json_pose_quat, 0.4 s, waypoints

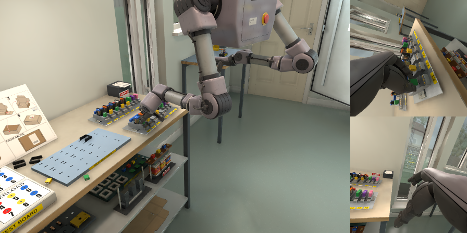R 316 -239 211, 45 38 -81, 89 -17 42, 96, tips 15 -12 123, 26 105 124, 5 106 125, -16 106 122, -40 102 103. L 366 230 64, 57 17 -80, -46 88 -13, 7, tips 14 -25 127, 21 -51 122, 5 -43 114, -11 -40 66, -27 -38 59. Base. Camera -602 945 655, 65 -63 -44, -71 -71 -3
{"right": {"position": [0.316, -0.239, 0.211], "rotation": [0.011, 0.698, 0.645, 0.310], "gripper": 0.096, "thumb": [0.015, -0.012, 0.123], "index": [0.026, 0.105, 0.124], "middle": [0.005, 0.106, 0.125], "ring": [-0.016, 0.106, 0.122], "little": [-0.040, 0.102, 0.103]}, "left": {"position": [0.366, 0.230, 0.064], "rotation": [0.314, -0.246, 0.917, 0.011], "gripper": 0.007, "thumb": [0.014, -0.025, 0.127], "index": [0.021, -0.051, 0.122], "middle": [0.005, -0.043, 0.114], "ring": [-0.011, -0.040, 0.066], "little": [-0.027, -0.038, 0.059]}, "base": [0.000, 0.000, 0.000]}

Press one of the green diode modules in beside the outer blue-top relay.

{"left": {"position": [0.364, 0.228, 0.055], "rotation": [0.313, -0.245, 0.918, 0.014], "gripper": 0.000, "thumb": [0.018, -0.037, 0.124], "index": [0.020, -0.042, 0.118], "middle": [0.005, -0.042, 0.114], "ring": [-0.012, -0.041, 0.065]}}
